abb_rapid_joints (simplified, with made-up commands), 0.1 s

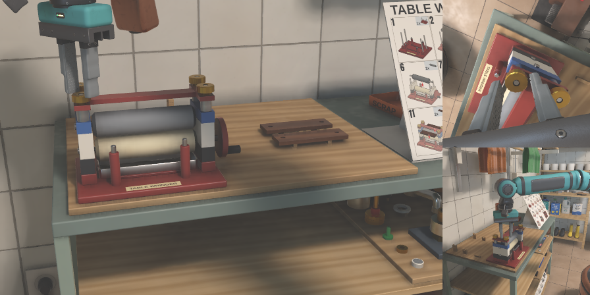R joints -36 25 69 0 86 94, 741 499 938, 0 0 -100, 85 53 0, 34. Camera -106 592 1149, 88 -32 -35, -35 -94 -1
MoveAbsJ [-36.3,24.7,69.4,0.0,85.7,94.5], v10, fine, tool0;
g_MoveTo 34.0;

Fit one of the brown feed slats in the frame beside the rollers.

MoveAbsJ [-34.7,23.3,68.5,0.0,87.1,84.5], v200, fine, tool0;
